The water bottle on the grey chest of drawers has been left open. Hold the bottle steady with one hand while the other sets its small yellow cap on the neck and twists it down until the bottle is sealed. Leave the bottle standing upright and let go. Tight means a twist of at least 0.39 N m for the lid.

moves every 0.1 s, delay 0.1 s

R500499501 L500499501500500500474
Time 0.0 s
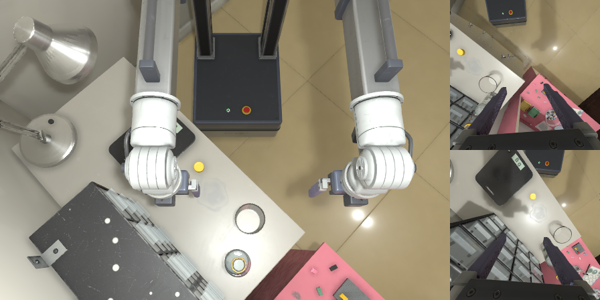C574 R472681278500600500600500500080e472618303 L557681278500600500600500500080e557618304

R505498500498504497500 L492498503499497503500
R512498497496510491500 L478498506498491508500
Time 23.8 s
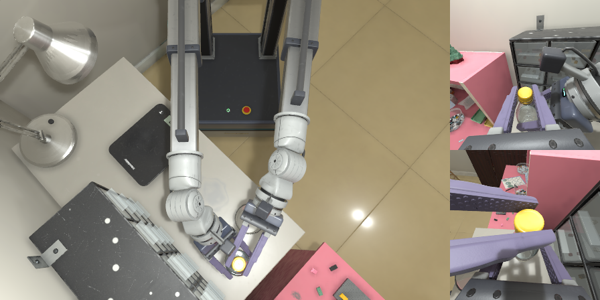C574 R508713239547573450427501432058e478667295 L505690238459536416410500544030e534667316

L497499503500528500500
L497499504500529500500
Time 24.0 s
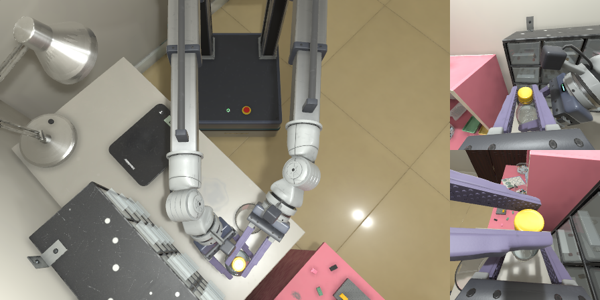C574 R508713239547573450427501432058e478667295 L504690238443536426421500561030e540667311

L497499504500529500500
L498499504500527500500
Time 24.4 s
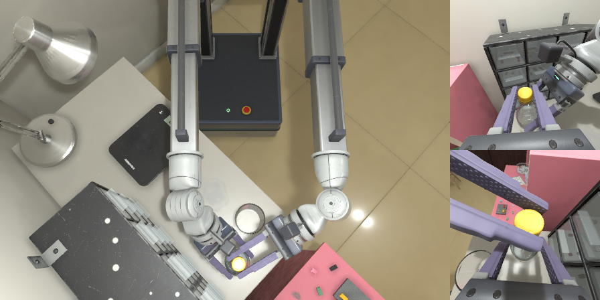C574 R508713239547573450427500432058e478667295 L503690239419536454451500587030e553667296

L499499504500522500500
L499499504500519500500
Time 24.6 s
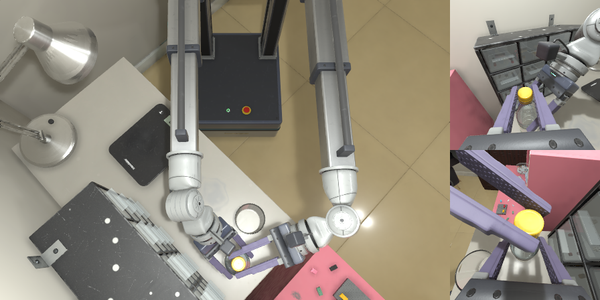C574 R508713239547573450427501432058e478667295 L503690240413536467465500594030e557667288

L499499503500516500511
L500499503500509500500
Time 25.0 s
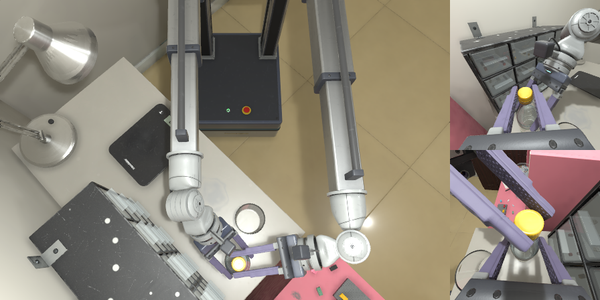C574 R508713239547573450427500432058e478667295 L503690241408536484483501599030e560667276

hold
hold
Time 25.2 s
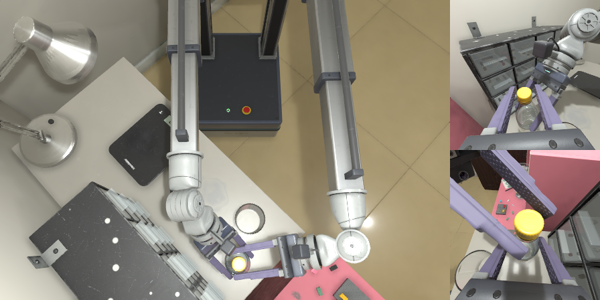C574 R508713239547573450427500432058e478667295 L503690241408536484483501599041e560667276

hold
L500498500500495500500
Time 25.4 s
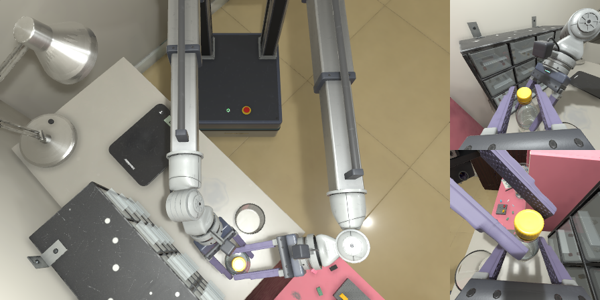C574 R508713239547573450427500432058e478667295 L503690241408536484483500599041e560667276

L500498499500489501500
L500498499500483500500
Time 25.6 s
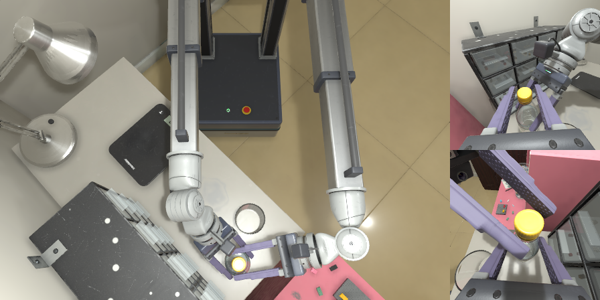C574 R508713239547573450427501432058e478667295 L503690241409536480479500598041e559667277

L501498499500479500500
L501498499500477500500
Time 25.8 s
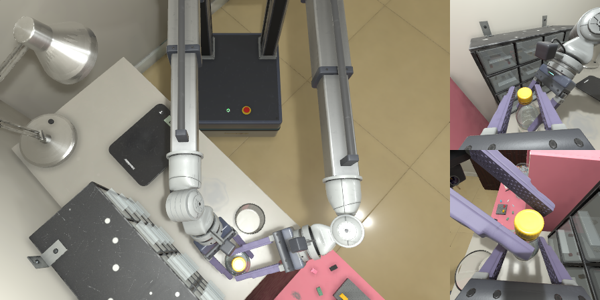C574 R508713239547573450427501432058e478667295 L503690240411536472470500595041e558667283

L502499498500476500500
L502499498500475500500
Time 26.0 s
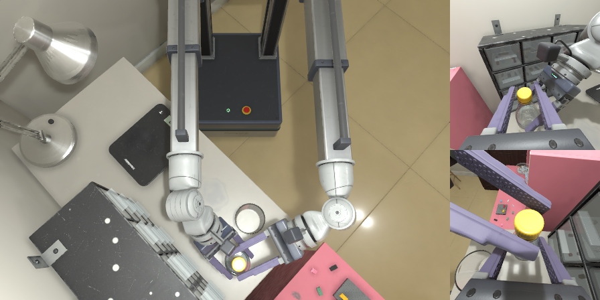C574 R508713239547573450427500432058e478667295 L503690240418536455451500587041e555667291

L502499498500473500500
L502499498500470500500
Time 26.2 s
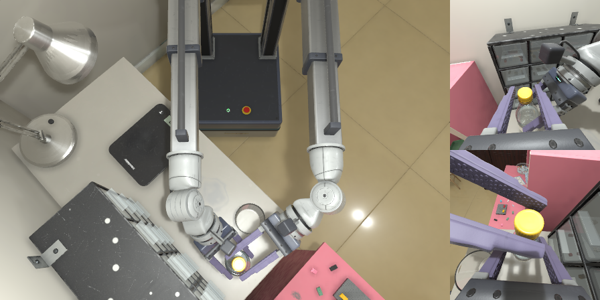C574 R508713239547573450427500432058e478667295 L504690239428536441437500577041e551667299

L503499499500469500482
L503499500500473500500
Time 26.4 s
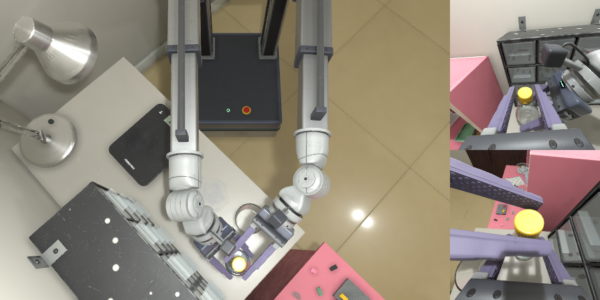C574 R508713239547573450427500432058e478667295 L504690238438536430425499566041e544667307

L503498500499479500477
L501497500499487500500
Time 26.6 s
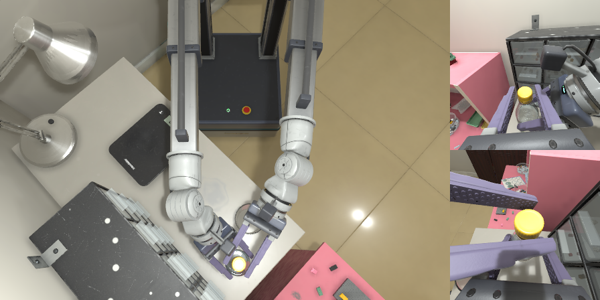C574 R508713239547573450427500432058e478667295 L505690238456537418412499547041e537667314

hold
L500499501
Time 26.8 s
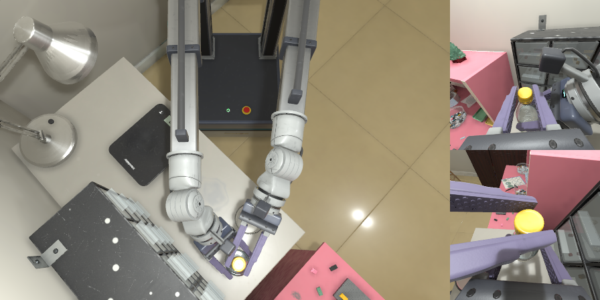C574 R508713239547573450427500432058e478667295 L505690238462536415409500541032e533667316

R501498501
hold
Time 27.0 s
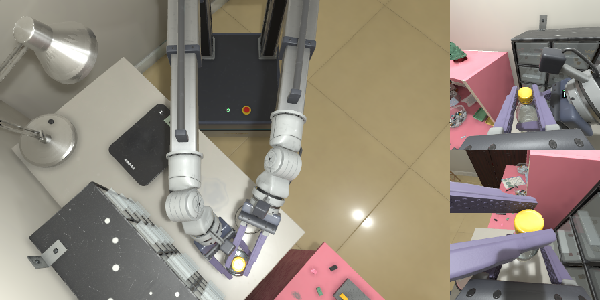C574 R508713239547573450427501432058e478667295 L505690238463536414408500540030e532667317

hold
L499500502500508500500
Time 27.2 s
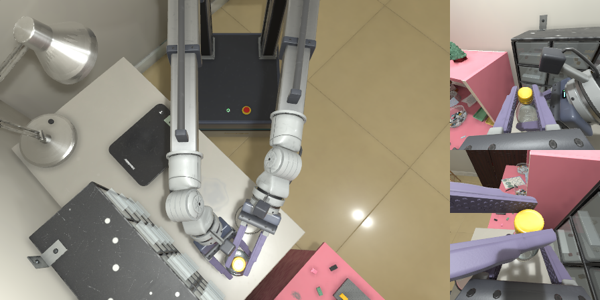C574 R508713239547573450427500432058e478667295 L505690238463536414408500540030e532667317

L498500502500517500500
L498500502500524500500
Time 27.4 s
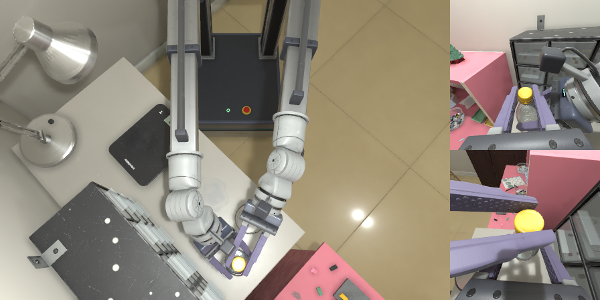C574 R508713239547573450427500432058e478667295 L505690238457536417411500546030e534667316

L497500503500528499500
L497500504500530499500
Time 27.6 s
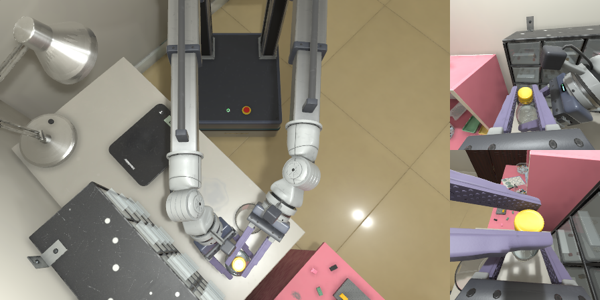C574 R508713239547573450427500432058e478667295 L504690238447536423418500557030e540667311

L497499504500529500500
L498499504500526500500
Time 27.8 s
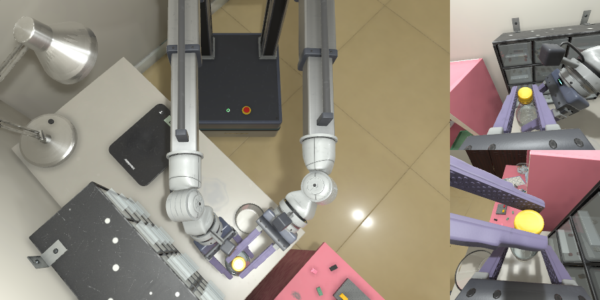C574 R508713239547573450427500432058e478667295 L504690239429536440435500576030e548667304

L498499504500524500500
L498499504500523500500
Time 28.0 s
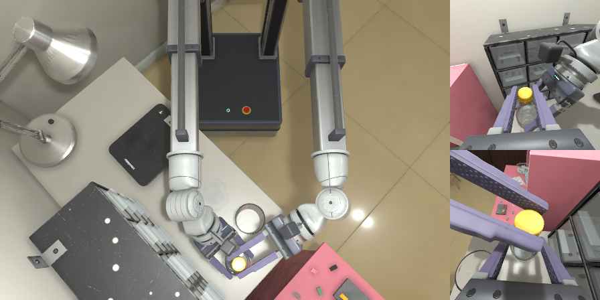C574 R508713239547573450427500432058e478667295 L503690240419536453450500587030e553667296

L498499504500523500500
L499499504500520500500
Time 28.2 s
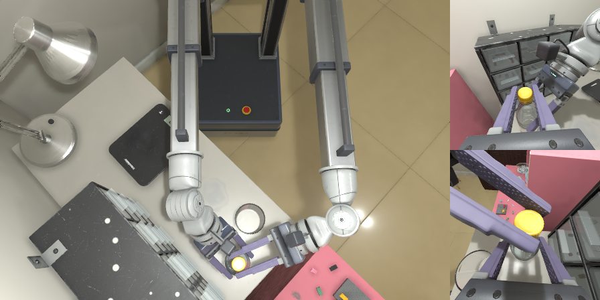C574 R508713239547573450427500432058e478667295 L503690240413536467465500594030e557667288

L499499503500516500511
L500499502500509500500
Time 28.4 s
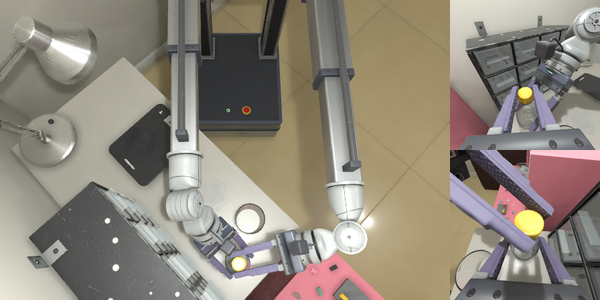C574 R508713239547573450427500432058e478667295 L503690241409536479478500598030e559667280

hold
L500499501
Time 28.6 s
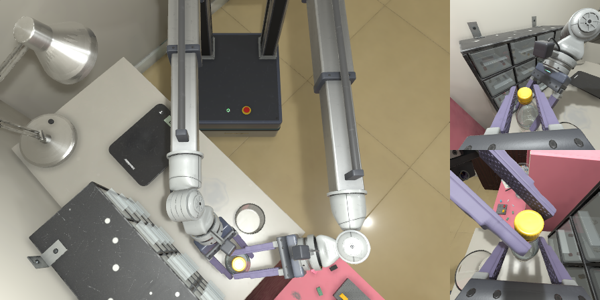C574 R508713239547573450427500432058e478667295 L503690241408536484483500599040e560667276

L500499501500499500500
L500499500500494500500
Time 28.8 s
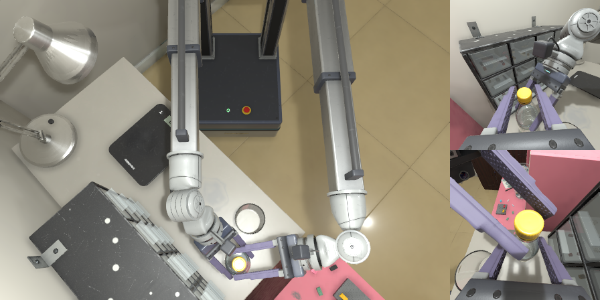C574 R508713239547573450427500432058e478667295 L503690241408536484483500599041e560667276

L500498499500488500500
L501498499500483500500
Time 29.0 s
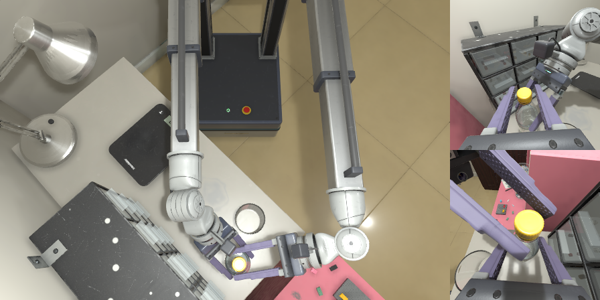C574 R508713239547573450427500432058e478667295 L503690241409537480478500598041e559667277

L501498498500480500500
L501498498500478500500
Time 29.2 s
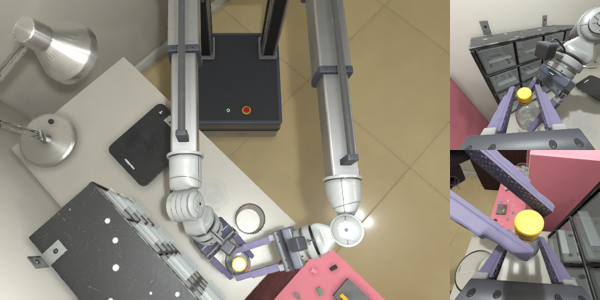C574 R508713239547573450427500432058e478667295 L503690240411536472469500595041e558667283

L501499498500476500500
L502499498500474500500
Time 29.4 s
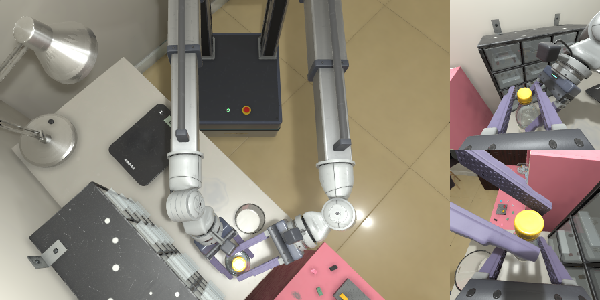C574 R508713239547573450427500432058e478667295 L503690240417536458455500590041e555667291

L502499498500473500500
L502499499500470500500
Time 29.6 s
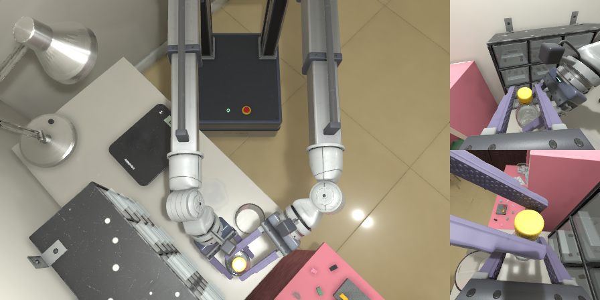C574 R508713239547573450427500432058e478667295 L503690239428536441437500577041e551667299

L503499499500469500482
L503499500500473500500
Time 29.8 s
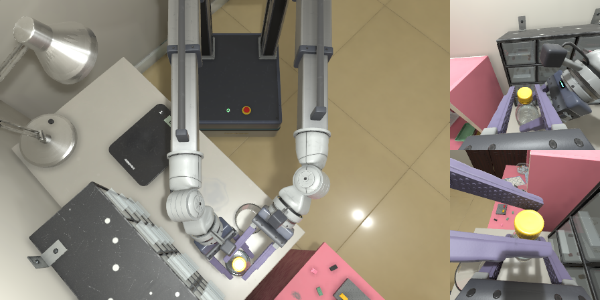C574 R508713239547573450427500432058e478667295 L504690238438537431425499566041e544667307

L503498499499479500477
L502497500499487500500
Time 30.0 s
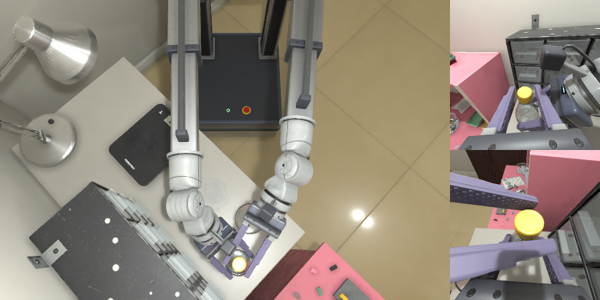C574 R508713239547573450427500432058e478667295 L505690238456537418412499547039e537667314

hold
hold
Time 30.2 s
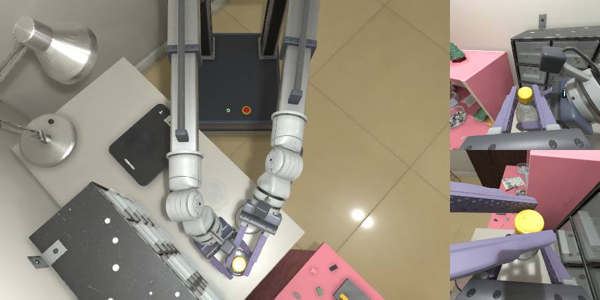C574 R508713239547573450427500432058e478667295 L505690238462536415408500540031e533667316

L500499501500501500500
L499499502500508500500
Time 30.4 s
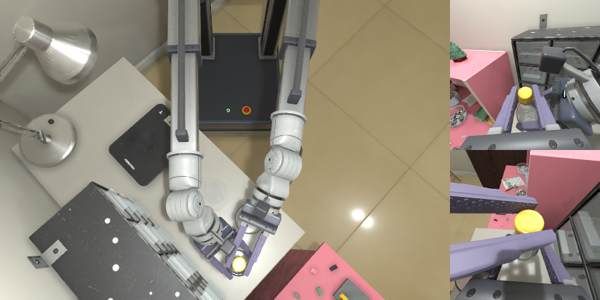C574 R508713239547573450427500432058e478667295 L505690238463536415408500540030e532667316

L498499503500516500500
L497499503500524500500
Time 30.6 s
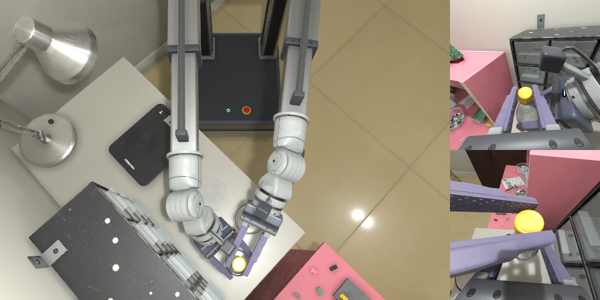C574 R508713239547573450427500432058e478667295 L505690238457536417411500546030e534667316

L497499503500528500500
L497499503500530500500
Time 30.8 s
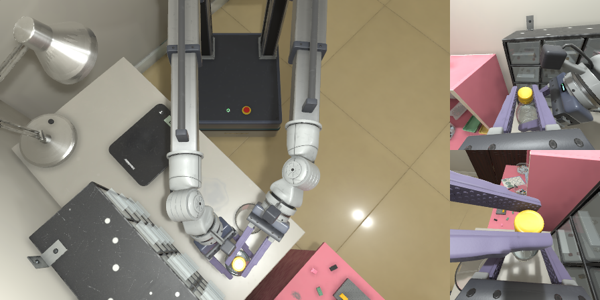C574 R508713239547573450427500432058e478667295 L504690238443537426421500561030e540667311

L497499504500529500500
L498499504500527500500
